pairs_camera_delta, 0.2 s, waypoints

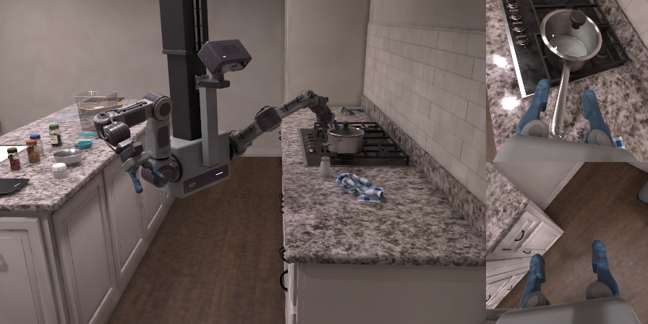R -280 64 1319, 56 83 -4, -59 36 -72, 72. L 400 -162 2004, 44 45 78, 82 16 -55, 50. Base. Camera 701, -2 -95 -32

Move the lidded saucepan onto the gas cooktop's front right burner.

done
